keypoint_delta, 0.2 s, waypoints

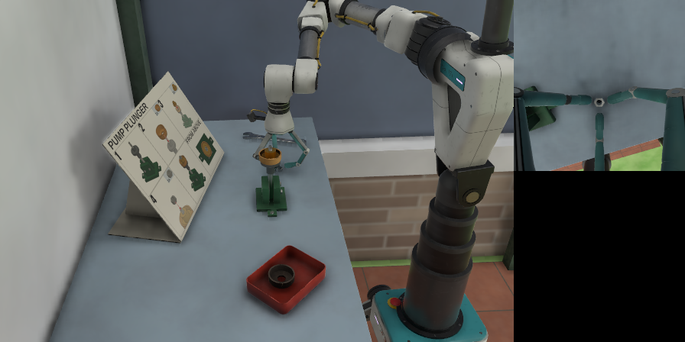R 45 810 1223, 1 100 0, 77 0 64, 30, tips 0 -21 167, 19 11 167, -18 11 167. Camera 1625, -1 55 84, 100 3 0

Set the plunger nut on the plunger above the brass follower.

R500515500500499500501499500t500500500i501500500m499500500
